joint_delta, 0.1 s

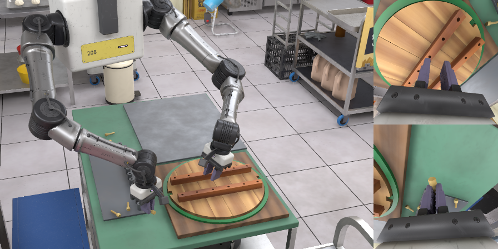R joints 66 19 -100 71 74 -66 40, 558 -96 911, 0 2 -100, 29 -96 -2, 6. L joints 58 25 -71 70 74 -83 -37, 578 145 971, -13 -17 -98, -96 -21 17, 24. Torso joints 594. Base. Camera 1705 -666 1982, -73 46 -51, 52 85 1

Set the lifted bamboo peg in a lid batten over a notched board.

R497516528524530539363494 L480493547502540501641500 B500500500
